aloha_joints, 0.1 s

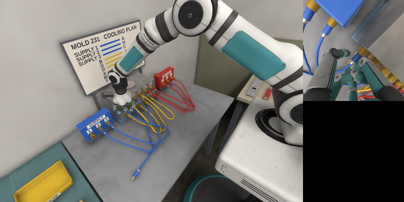R joints -15 50 82 -6 41 120, 701 158 128, 15 -3 -99, -19 -98 0, 34, tips 0 -27 148, -14 4 119, 14 20 149, -15 19 149, 20 7 91. Torso joints 774. Base. Camera 140 459 678, 57 -53 -63, -73 -68 -9
[-0.264, 0.873, 1.425, -0.098, 0.707, 2.094, 0.22, 0.000, -0.027, 0.148, -0.014, 0.004, 0.119, 0.014, 0.020, 0.149, -0.015, 0.019, 0.149, 0.020, 0.007, 0.091, 0.774, 0.000, 0.000, 0.000]

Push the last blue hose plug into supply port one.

[-0.264, 0.873, 1.426, -0.098, 0.707, 2.094, 0.18, 0.000, -0.021, 0.145, -0.016, 0.006, 0.116, 0.013, 0.019, 0.148, -0.013, 0.018, 0.147, 0.020, 0.007, 0.093, 0.774, 0.000, 0.000, 0.000]
